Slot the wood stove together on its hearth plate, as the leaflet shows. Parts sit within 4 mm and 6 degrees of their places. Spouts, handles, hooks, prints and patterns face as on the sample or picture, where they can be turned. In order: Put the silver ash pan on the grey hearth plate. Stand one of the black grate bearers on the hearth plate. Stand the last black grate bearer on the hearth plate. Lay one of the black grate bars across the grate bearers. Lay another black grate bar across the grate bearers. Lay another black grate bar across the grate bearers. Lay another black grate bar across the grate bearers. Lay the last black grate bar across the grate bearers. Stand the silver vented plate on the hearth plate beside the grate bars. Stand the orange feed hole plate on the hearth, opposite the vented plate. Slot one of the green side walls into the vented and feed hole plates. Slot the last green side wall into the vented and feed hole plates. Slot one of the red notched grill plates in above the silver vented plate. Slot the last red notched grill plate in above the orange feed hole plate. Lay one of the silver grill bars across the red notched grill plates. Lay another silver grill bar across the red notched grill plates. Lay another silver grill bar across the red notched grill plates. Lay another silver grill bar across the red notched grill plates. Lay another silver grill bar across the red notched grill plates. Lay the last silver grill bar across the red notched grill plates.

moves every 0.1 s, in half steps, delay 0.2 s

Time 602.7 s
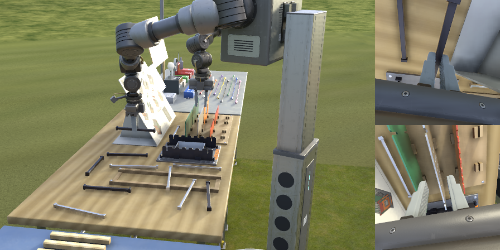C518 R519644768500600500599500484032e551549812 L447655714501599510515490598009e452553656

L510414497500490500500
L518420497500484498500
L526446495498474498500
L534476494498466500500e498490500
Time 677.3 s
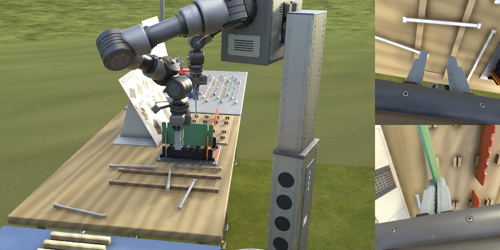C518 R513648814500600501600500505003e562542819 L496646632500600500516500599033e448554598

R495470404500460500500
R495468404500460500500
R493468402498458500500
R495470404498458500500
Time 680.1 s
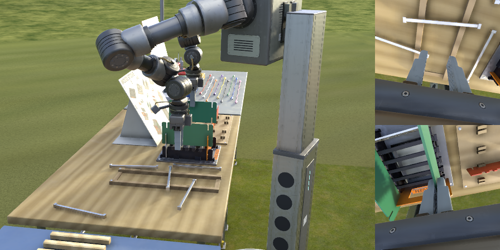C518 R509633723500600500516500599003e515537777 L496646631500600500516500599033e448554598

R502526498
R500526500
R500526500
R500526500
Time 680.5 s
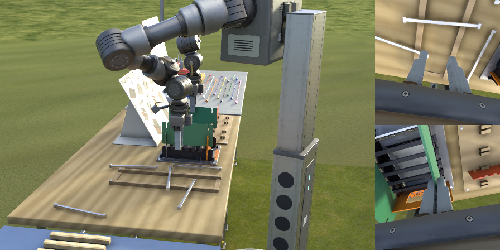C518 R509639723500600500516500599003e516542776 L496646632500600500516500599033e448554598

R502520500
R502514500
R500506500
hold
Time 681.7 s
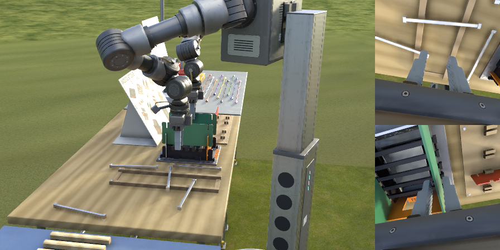C518 R509645723500600500515500599019e517547776 L496646631500600500516500599033e448554598

R500482500
R500462500500502500500
R502444506500506500500
R509442512500512498500
R513456523500524498500e508464528
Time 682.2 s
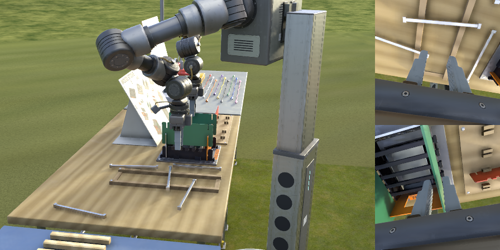C518 R509641723500600500516500599019e517545776 L496646632500600500516500599033e448554598

R520478533500534500503e516480535
R522494537500540500500e522496539
R522502539500540500500e524502537
R522508537500540500500
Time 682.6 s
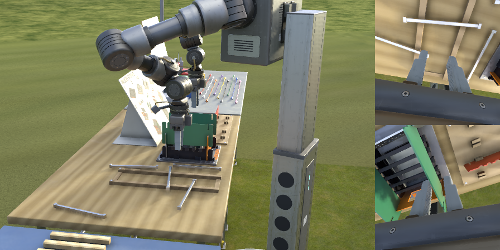C518 R512633728500600500533500594022e518538781 L496646631500600500516500599033e448554598

R522512537500540500500
R522516539500540500500
R522520539500540498503
R522524539500542500500
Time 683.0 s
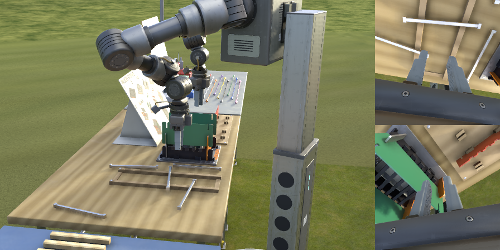C518 R516635736500600500558500581022e523539789 L496646631500600500516500599033e448554598

R522526539500540500500
R524526537500540500500
R522526537500540500503
R522528537500540500500
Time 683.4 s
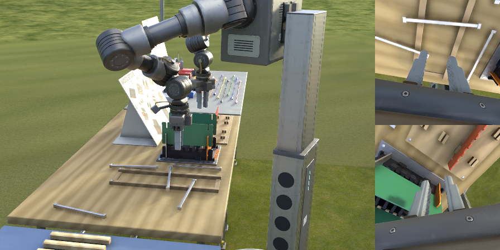C518 R521640743500600500579500562025e530543796 L496646632500600500516500599033e448554598

R522528539500540500500
R522528539500540500500
R522528539502542500500e537514526
R522528539502540500500e537512524
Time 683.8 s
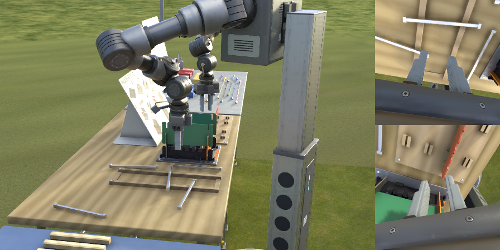C518 R525645751500600499593500537028e538548803 L496646631500600500516500599033e448554598

R522528537500540500504
R522528539500540500500
R522526537500540500500
R520524533500536500500
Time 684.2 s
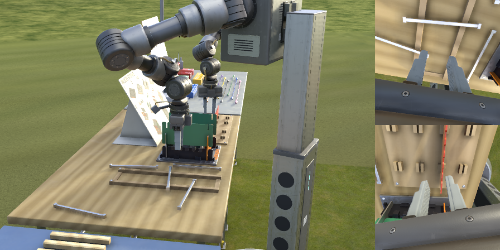C518 R529651759500600500600500509031e547551808 L496646631500600500516500599033e448554598

R515520527500530500500
R511512517500518500500
R504504508
hold
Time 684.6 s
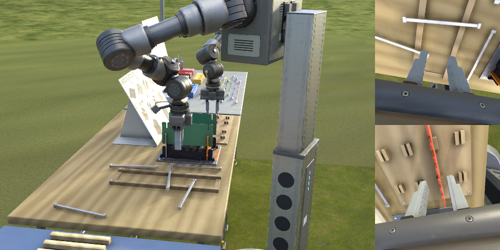C518 R533656765500600500599500486032e555554813 L496646632500600500516500599033e448554598

hold
hold
R500514500500500500493
R500530498500500500488
R500544498
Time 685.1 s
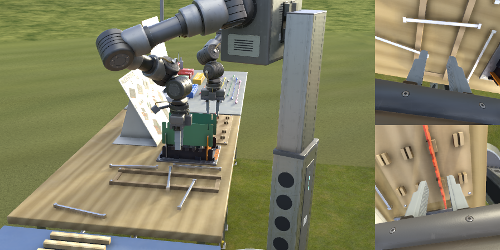C518 R533656766500600500599500484032e556555813 L496646631500600500516500599033e448554598

R500548500
R500542500
R500532500
R500522500e496510494
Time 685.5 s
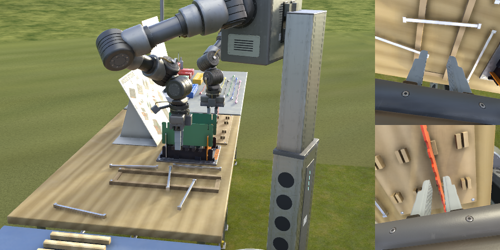C518 R533665765501600500599499484020e557560811 L496646632500600500516500599033e448554598

R500518500
R500510500
hold
hold
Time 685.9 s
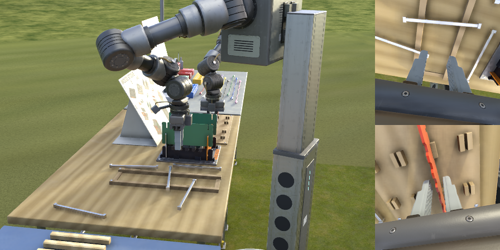C518 R533669765500600500599500484020e557563810 L496646631500600500516500599033e448554598

R500500500500500500481
hold
hold
hold
hold
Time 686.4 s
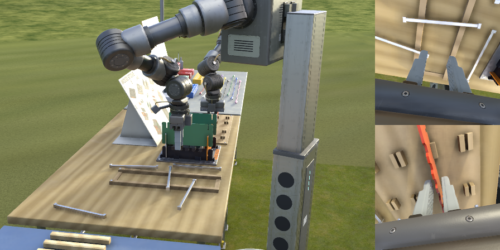C518 R533670765500600500599500484008e557563810 L496646632500600500516500599033e448554598

hold
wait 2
R500482500
R500462498
R494440492
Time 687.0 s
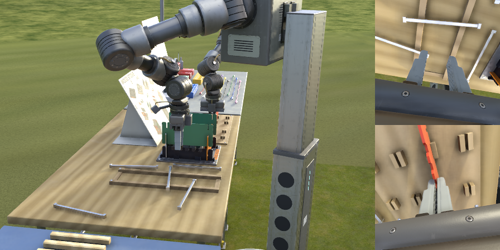C518 R533670765500600500599500485003e557563810 L496646632500600500516500599033e448554598

R487422485
R479410475
R472404467e449440491
R466402462e441436483
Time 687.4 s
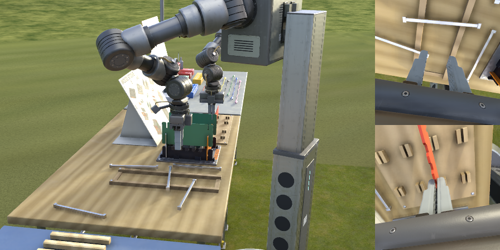C518 R531657764500600500599500484003e555557811 L496646632500600500516500599033e447554598

R466400460e439430479
R464402456e436428471
R459410452e430412462
R449428439e423422446
